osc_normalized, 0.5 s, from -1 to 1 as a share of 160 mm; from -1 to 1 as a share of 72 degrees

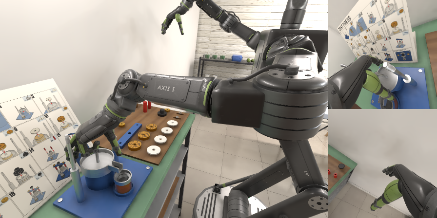R 548 -220 415, 0 0 -100, 100 0 0, 96, tips 15 -12 123, 21 106 124, 4 106 125, -13 107 122, -28 104 102. L 492 524 102, 0 1 -100, -82 -57 -1, 96, tips 16 11 124, 24 -105 125, 6 -105 126, -10 -40 65, -22 -39 59. Base. Camera 193 816 416, 32 -85 -41, -93 -37 4

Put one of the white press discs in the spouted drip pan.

[0.000, 0.000, 0.000, 0.000, 0.000, 0.000, -1.00, 0.000, 0.000, 0.000, 0.000, 0.000, 0.000, 0.000, 0.000, 0.000, 0.000, 0.000, 0.000, 0.000, 0.000, 0.000, -0.001, -0.003, 0.084, 0.000, 0.000, 0.000, -1.00, -0.003, -0.014, 0.004, 0.000, 0.011, 0.001, 0.000, 0.015, 0.000, 0.000, 0.000, 0.000, 0.000, 0.000, 0.000, 0.000, 0.000, 0.000]
